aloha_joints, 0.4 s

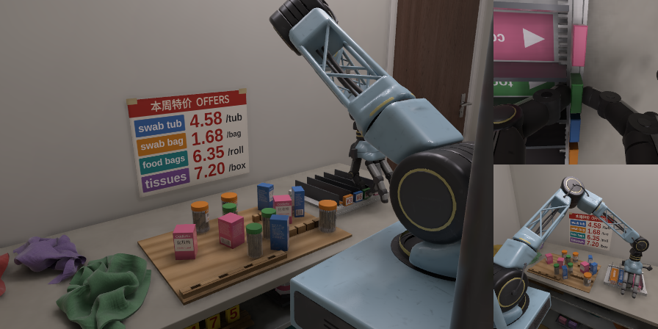R joints 9 53 -52 100 46 55 105, 526 -480 55, -8 0 -100, -99 8 8, 6, tips 0 -16 175, 30 95 176, 0 14 177, -30 94 176. Torso joints 499. Camera -156 552 499, 76 -58 -28, -61 -79 -4
[0.153, 0.924, -0.915, 1.745, 0.802, 0.959, 1.827, 0.04, 0.000, -0.016, 0.175, 0.030, 0.095, 0.176, 0.000, 0.014, 0.177, -0.030, 0.094, 0.176, 0.499]

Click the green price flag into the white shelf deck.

[0.152, 0.922, -0.917, 1.746, 0.800, 0.960, 1.828, 0.07, 0.000, -0.019, 0.174, 0.030, 0.095, 0.176, 0.000, 0.018, 0.177, -0.030, 0.095, 0.176, 0.499]
